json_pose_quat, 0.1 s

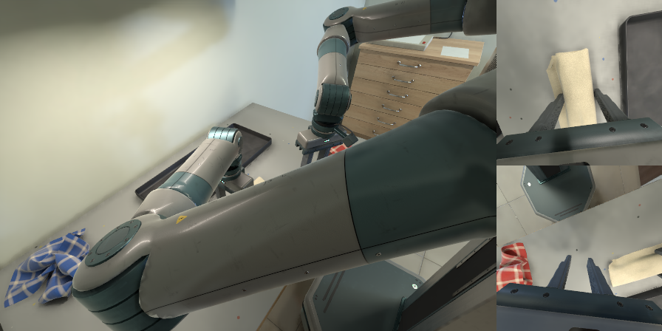R 390 -1 842, 8 0 -100, 50 86 4, 40. L 517 230 794, 0 0 -100, 100 -2 0, 77. Base. Camera 195 531 1378, 48 -56 -67, -79 -61 -5
{"right": {"position": [0.390, -0.001, 0.842], "rotation": [0.041, 0.260, 0.965, 0.011], "gripper": 0.040}, "left": {"position": [0.517, 0.230, 0.794], "rotation": [0.000, 0.714, 0.700, 0.002], "gripper": 0.077}, "base": [0.000, 0.000, 0.000]}

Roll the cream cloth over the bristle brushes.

{"right": {"position": [0.390, -0.002, 0.842], "rotation": [0.040, 0.260, 0.965, 0.012]}, "left": {"position": [0.517, 0.230, 0.793], "gripper": 0.073}, "base": [0.000, 0.000, -0.001]}
